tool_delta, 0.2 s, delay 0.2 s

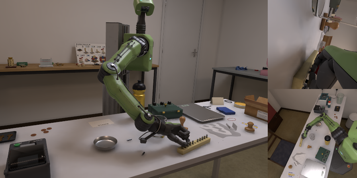R 255 426 781, 77 42 -48, 51 4 86, 0, tips 18 37 106, 19 53 108, 7 44 67, -10 41 60. Base. Camera 1196, 1 24 97, 100 -4 0

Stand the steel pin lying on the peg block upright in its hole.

R500500500500500500503t500496501i499506500m500500501r500499502 B500500500
